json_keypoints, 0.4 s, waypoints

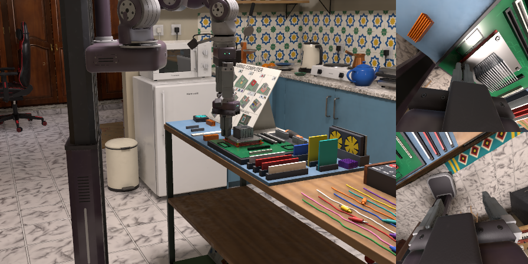R 291 -379 295, 0 0 -100, 0 -100 0, 94. L 375 33 68, 0 0 -100, 77 -64 0, 7. Base. Camera 39 -1748 512, 12 96 -24, 99 -13 -1
{"right": {"points": [291.1, -379.5, 415.4, 290.9, -322.3, 295.5, 290.9, -436.3, 295.2]}, "left": {"points": [374.3, 33.0, 188.0, 385.0, 24.5, 68.0, 364.1, 41.9, 68.0]}, "base": [0.0, 0.0, 0.000]}

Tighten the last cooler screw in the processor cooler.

{"right": {"points": [291.5, -379.4, 415.4, 291.4, -322.3, 295.5, 291.4, -436.3, 295.4]}, "left": {"points": [373.7, 34.3, 188.2, 373.4, 24.0, 68.3, 374.3, 44.0, 68.2]}, "base": [0.0, 0.1, 0.001]}
